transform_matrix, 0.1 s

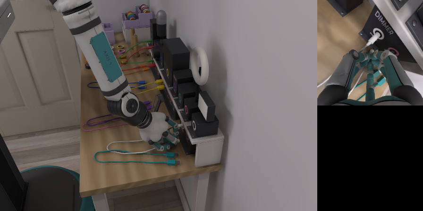R 645 -243 28, 59 13 -80, -3 -98 -18, 10, tips 0 -13 145, 13 -4 145, 7 9 145, -7 11 145, -13 -5 145. Base. Camera 469 -896 682, 16 78 -60, 97 -22 -2
matrix: 0.810 -0.030 0.586 0.645 -0.130 -0.983 0.131 -0.243 0.572 -0.182 -0.800 0.028; gripper: 0.010; thumb: 0.000 -0.013 0.145; index: 0.013 -0.004 0.145; middle: 0.007 0.009 0.145; ring: -0.007 0.011 0.145; little: -0.013 -0.005 0.145
base: 0.000 0.000 0.000

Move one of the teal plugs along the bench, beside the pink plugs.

matrix: 0.810 -0.029 0.586 0.645 -0.130 -0.983 0.131 -0.243 0.572 -0.182 -0.800 0.039; gripper: 0.005; thumb: 0.000 -0.011 0.144; index: 0.011 -0.003 0.144; middle: 0.005 0.007 0.144; ring: -0.005 0.008 0.144; little: -0.010 -0.003 0.144
